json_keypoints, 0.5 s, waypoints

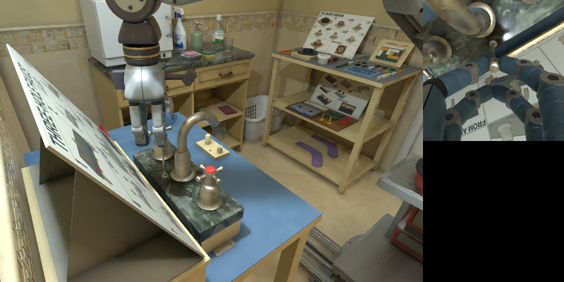R 875 -390 194, 0 1 -100, 50 86 1, 7, tips 18 -11 146, 18 12 146, -18 4 146, -18 -6 146. Base. Camera 1054 41 467, -52 -68 -52, -81 59 3
{"arm": {"points": [875.2, -391.4, 314.4, 867.9, -401.7, 194.2, 881.6, -378.1, 194.5], "thumb": [18.3, -10.9, 146.3], "index": [18.4, 12.5, 146.2], "middle": [-18.4, 4.2, 145.9], "ring": [-18.4, -6.3, 145.8]}, "base": [0.0, 0.0, 0.000]}

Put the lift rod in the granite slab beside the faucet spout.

{"arm": {"points": [872.0, -388.9, 302.2, 867.8, -396.9, 182.1, 877.8, -379.7, 182.3], "thumb": [18.2, 2.0, 140.4], "index": [18.4, -6.9, 137.4], "middle": [-18.4, -14.2, 135.9], "ring": [-18.4, 11.2, 136.4]}, "base": [0.0, -0.1, 0.000]}
